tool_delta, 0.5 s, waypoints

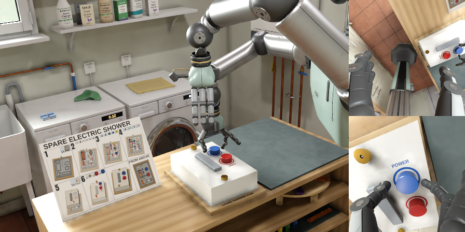R 118 777 1505, 2 100 -2, 97 -2 25, 60, tips 0 -41 146, 23 101 130, 0 36 146, -23 101 130. L 59 464 1145, 0 100 0, 5 0 100, 126, tips 0 76 145, 23 -74 147, 0 -74 147, -23 -74 147. Base. Camera 903, -2 38 92, 100 6 0

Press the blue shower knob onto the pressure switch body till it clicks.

R434539449501501500514t500495499i500501499m500509500r500501499 L499500500500500500500 B500500500
